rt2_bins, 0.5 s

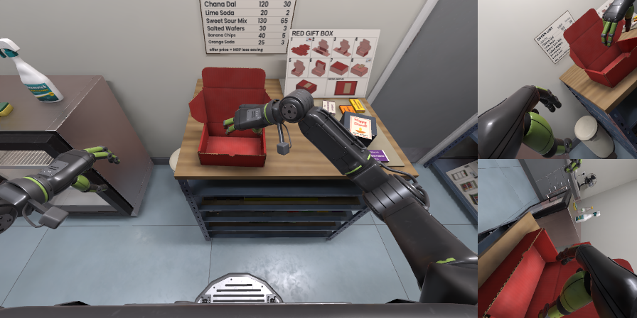R 567 -18 991, 50 7 -86, 3 99 10, 91, tips 15 -6 125, 24 100 126, 7 99 126, -9 40 66, -21 39 60. L 382 346 1016, 41 -11 -91, -88 23 -42, 57, tips 15 -11 125, 23 -83 126, 6 -83 125, -10 -40 66, -21 -39 59. Base. Head 0 52. Camera 98 2 1436, 62 -1 -79, -1 -100 0

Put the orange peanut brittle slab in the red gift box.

0 71 71 144 164 153 74 14 128 128 128 128 128 128 128 128 128 128 128 128 128 128 128 128 128 128 128 128 128 105 128 128 128 128 128 128 128 128 128 128 128 128 128 128 128 128 128 128 128 128
